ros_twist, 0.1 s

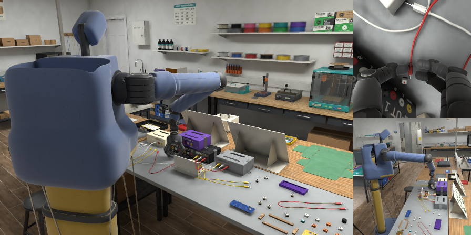R 737 -247 17, 0 1 -100, -32 95 1, 14, tips 0 -19 159, 15 17 160, -15 18 160. Base. Camera -1071 -642 890, 93 19 -30, 20 -98 -1

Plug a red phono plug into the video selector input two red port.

twist: {linear: {x: -0.001, y: -0.002, z: -0.044}, angular: {x: 0.00, y: 0.00, z: 0.00}}
gripper: {position: 0.014}
thumb: {thumb_x: 0.000, thumb_y: 0.000, thumb_z: 0.000}
index: {index_x: 0.000, index_y: 0.000, index_z: 0.000}
middle: {middle_x: 0.000, middle_y: 0.000, middle_z: 0.000}
cmd_vel: {linear: {x: 0.000, y: 0.000}, angular: {z: 0.00}}
